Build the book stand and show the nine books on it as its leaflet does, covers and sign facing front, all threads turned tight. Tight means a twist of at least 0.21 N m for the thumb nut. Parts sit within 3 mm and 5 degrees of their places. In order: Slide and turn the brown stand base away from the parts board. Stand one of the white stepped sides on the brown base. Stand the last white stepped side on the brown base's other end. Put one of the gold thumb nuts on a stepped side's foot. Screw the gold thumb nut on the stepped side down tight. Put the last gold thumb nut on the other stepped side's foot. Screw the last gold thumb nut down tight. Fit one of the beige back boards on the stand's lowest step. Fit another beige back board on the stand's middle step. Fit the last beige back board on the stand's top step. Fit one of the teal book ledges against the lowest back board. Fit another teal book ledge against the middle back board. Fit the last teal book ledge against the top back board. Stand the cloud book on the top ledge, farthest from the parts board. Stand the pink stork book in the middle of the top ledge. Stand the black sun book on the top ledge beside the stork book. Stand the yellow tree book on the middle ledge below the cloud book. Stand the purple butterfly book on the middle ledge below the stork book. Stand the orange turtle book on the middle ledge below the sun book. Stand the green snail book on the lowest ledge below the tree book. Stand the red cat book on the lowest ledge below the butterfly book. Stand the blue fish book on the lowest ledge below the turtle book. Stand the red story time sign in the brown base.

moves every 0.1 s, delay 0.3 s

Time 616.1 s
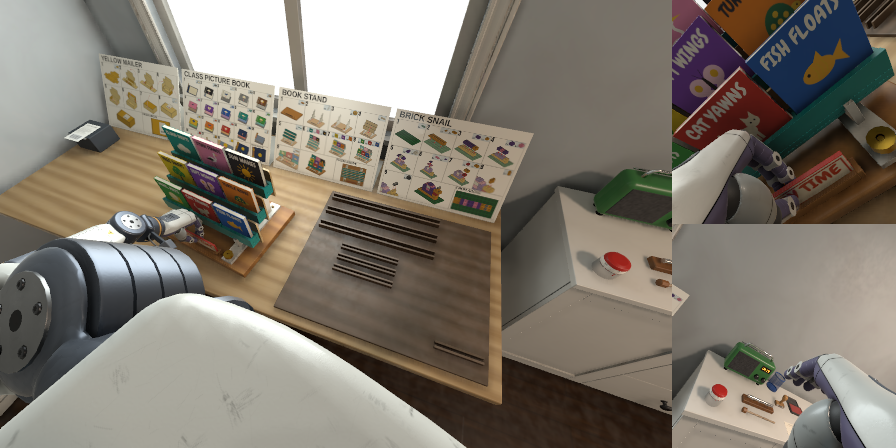C552 R651593267531585543549447569096t515488623i521606624m504606625r487607622l472604602e607582150 L394671371501599513457512410002t515463624i523447626m506446625r490458556l478458551e381583276 E537552

L498504501498500497500
L499503501499500498500
hold
hold
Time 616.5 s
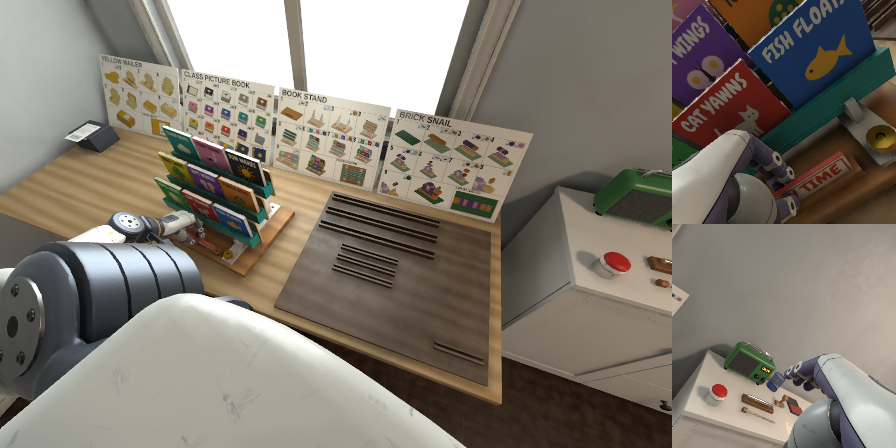C552 R651593267531585543549447569096t515488623i521606624m504606625r487607622l472604602e607582150 L393673371505599511458512410002t515463624i523447626m506446625r490458556l478458551e383587276 E537552

hold
L499501500t501495498i499504498m500502499
L499501499t499500500i500501500m500501500
Lt500502500i500498500m500498500
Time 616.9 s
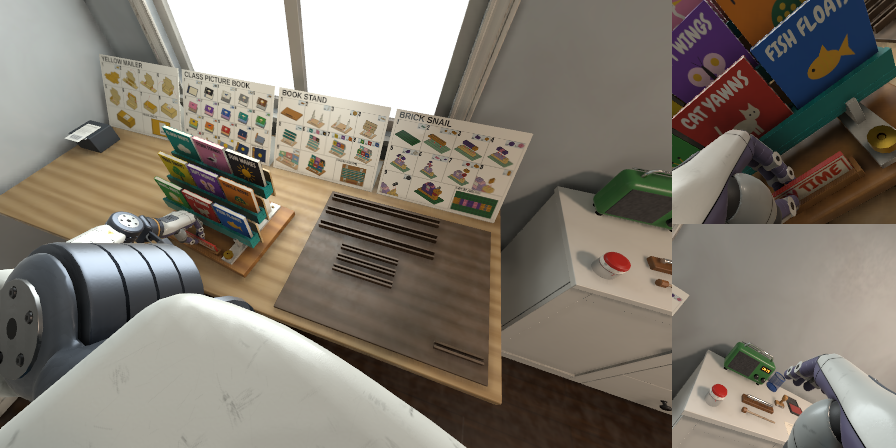C552 R651593267531585543549447569096t515488623i521606624m504606625r487607622l472604602e607582150 L393674372507599510458512410002t515463624i523447626m506447625r490458556l478458551e384588277 E537552

L499501499t500504500i500496500m500495500
L499501499t500505500i500491500m500492500r500501502l500501501
Li500491500r500503503l500501504
Lt501500500i500495500m500497500r500501506l500501503
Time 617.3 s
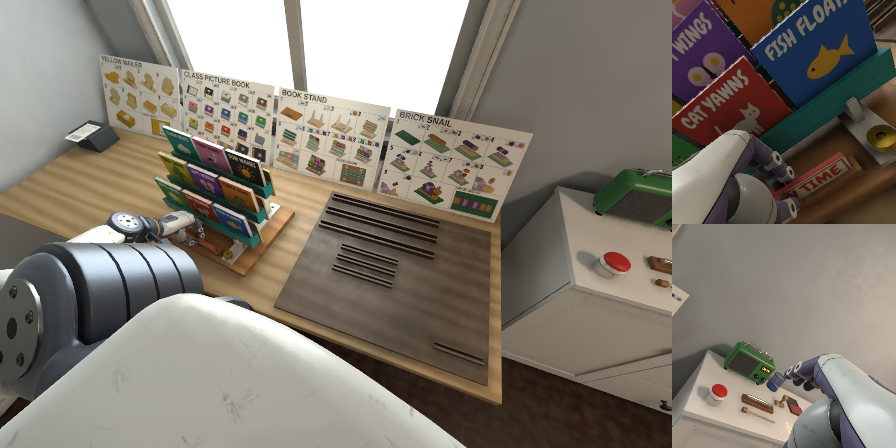C552 R651593267531585543549447569096t515488623i521606624m504606625r487607622l472604602e607582150 L393674371507599510458512410005t515466624i524446626m506445625r490458556l478458551e384588276 E537552

Lr500500504l501501505
Lt500499500r500500503
Lr500500502l501501504
Lr500500502l500500502
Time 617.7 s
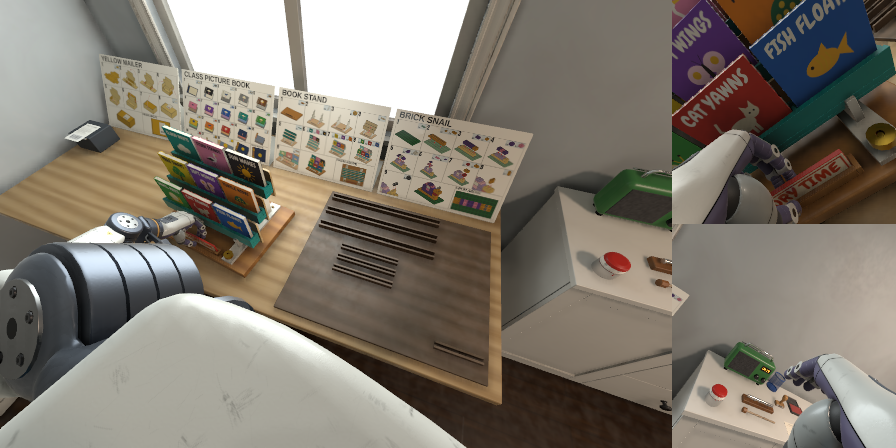C552 R651593267531585543549447569096t515488623i521606624m504606625r487607622l472604602e607582150 L393674371507599510458512410016t515469624i524438626m506438625r490460561l478460555e384588276 E537552

L500495500r500500502
L500487500r500500502l500500501
L500475498r500500502e491482494
L501466494e488474489
L501461484e487468480
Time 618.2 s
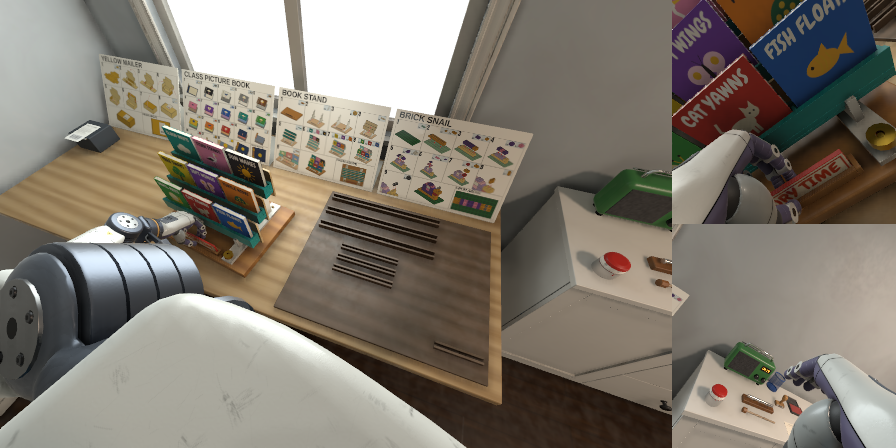C552 R651593267531585543549447569096t515488623i521606624m504606625r487607622l472604602e607582150 L393673371507599510458512410016t515469624i523438626m506438625r490460564l479461559e383587276 E537552

L501462470e489467469
L502468458499500499500t500512500i500488500m500487500e493469459
L502473452t500520500i500481500m500480500e497470455
L503476450e499464458
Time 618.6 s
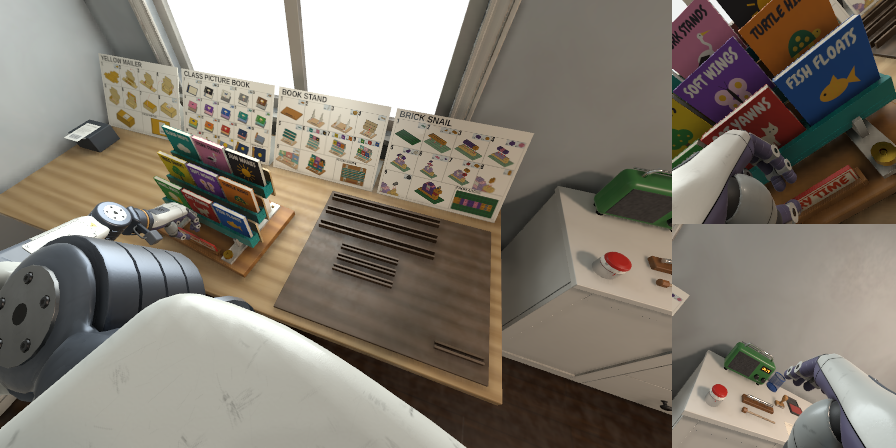C552 R651593267531585543549447569096t515488623i521606624m504606625r487607622l472604602e607582150 L393661368506599510458512410016t515469624i523438626m506438625r490460566l479461560e379577271 E537552

L503477450e501458463
L503480452e504459465
L502485457i500499500e505463471
L502491462e505463484
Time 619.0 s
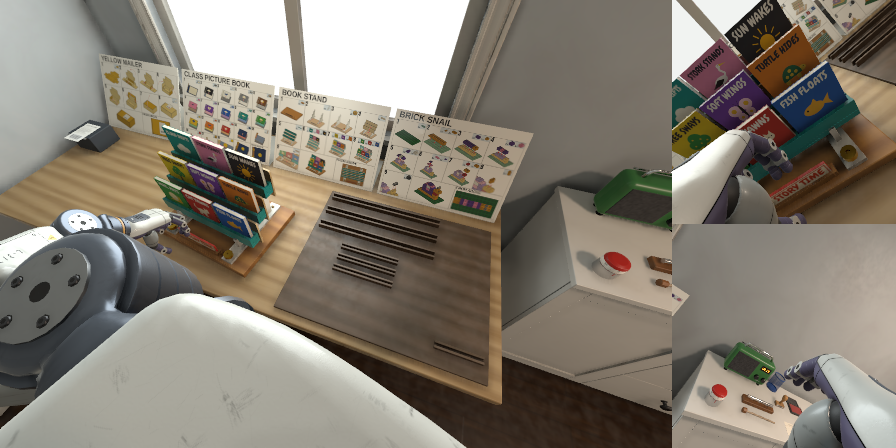C552 R651593267531585543549447569096t515488623i521606624m504606625r487607622l472604602e607582150 L394649351507599510458512410050t515485624i524421626m506421625r490460566l479461560e377564255 E537552

L501503473e502476496
L501512485e500493501
L501512494
L500506498500500500500
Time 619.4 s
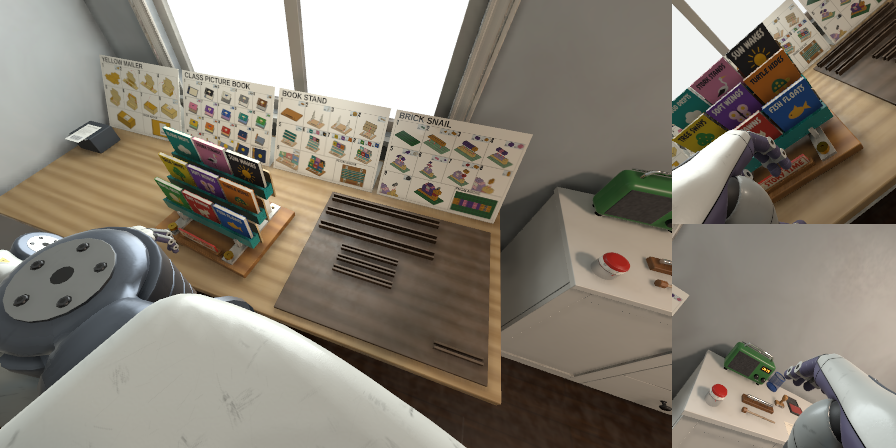C552 R651593267531585543549447569096t515488623i521606624m504606625r487607622l472604602e607582150 L395643333507599510458512410055t515489624i524418626m506418625r490460566l479461560e379548244 E537552

hold
hold
hold
hold
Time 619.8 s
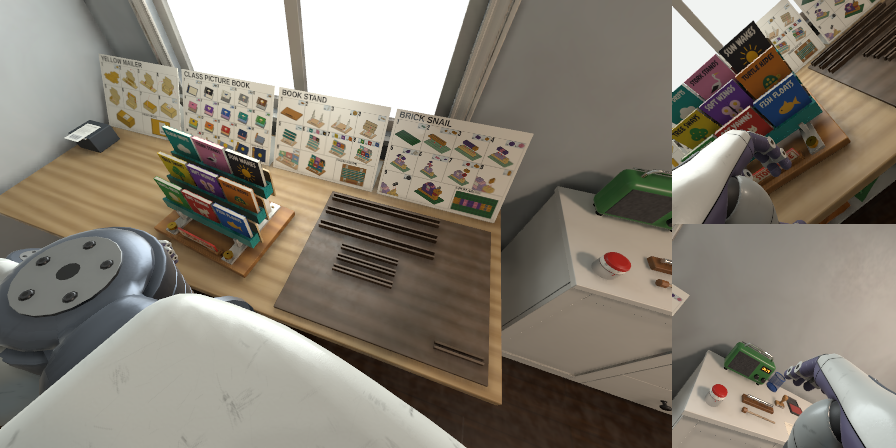C552 R651593267531585543549447569096t515488623i521606624m504606625r487607622l472604602e607582149 L396646329507599509458512410055t515489624i524418626m506418625r490460566l479461560e379546244 E537552

hold
hold
hold
L500500500
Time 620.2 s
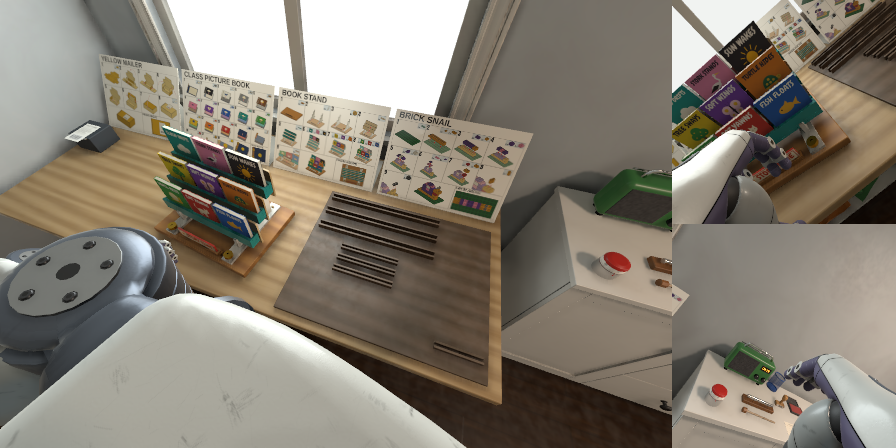C552 R651593267531585543549447569096t515488623i521606624m504606625r487607622l472604602e607582150 L396646329507599509458512410055t515489624i524418626m506418625r490460566l479461560e379546244 E537552

hold
hold
hold
hold
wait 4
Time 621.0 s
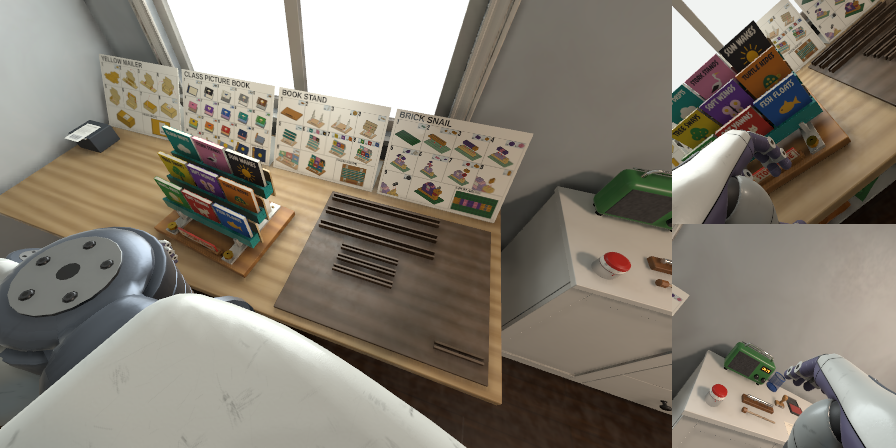C552 R651593267531585543549447569096t515488623i521606624m504606625r487607622l472604602e607582150 L396646329507599509458512410055t515489624i524418626m506418625r490460566l479461560e379546244 E537552

hold
hold
hold
hold
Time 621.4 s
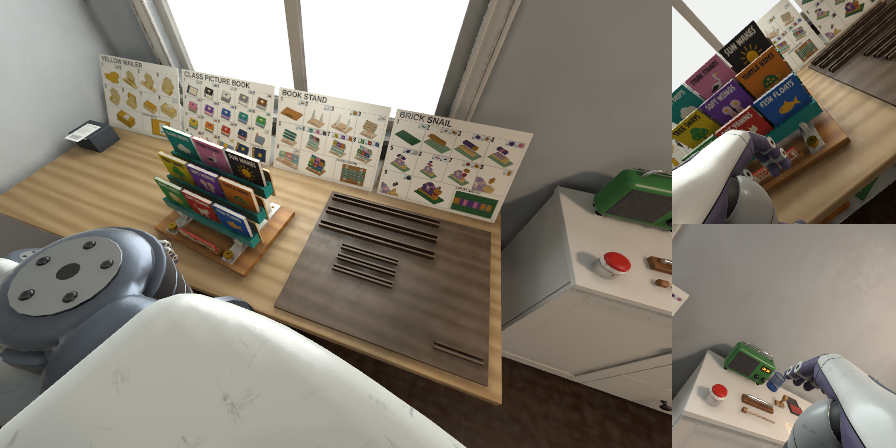C552 R651593267531585543549447569096t515488623i521606624m504606625r487607622l472604602e607582150 L396646329507599509458512410055t515489624i524418626m506418625r490460566l479461560e379546244 E537552

done
